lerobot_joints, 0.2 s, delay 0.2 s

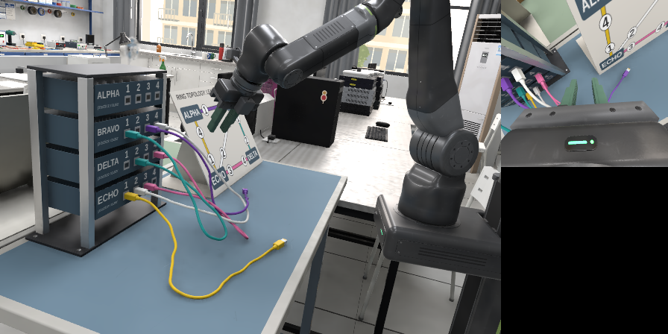R joints -30 31 91 -38 47 93, 603 135 213, 45 -27 -85, -61 -78 -8, 27. Torso joints 480. Camera 374 1061 414, 15 -94 -29, -98 -18 11
{"j1.pos": -29.8, "j2.pos": 31.1, "j3.pos": 91.2, "j4.pos": -38.3, "j5.pos": 47.4, "j6.pos": 93.2, "grip.pos": 25, "t1.pos": 480.0}

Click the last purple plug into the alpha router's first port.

{"j1.pos": -24.0, "j2.pos": 36.0, "j3.pos": 97.2, "j4.pos": -38.5, "j5.pos": 47.3, "j6.pos": 110.9, "grip.pos": 25, "t1.pos": 480.0}
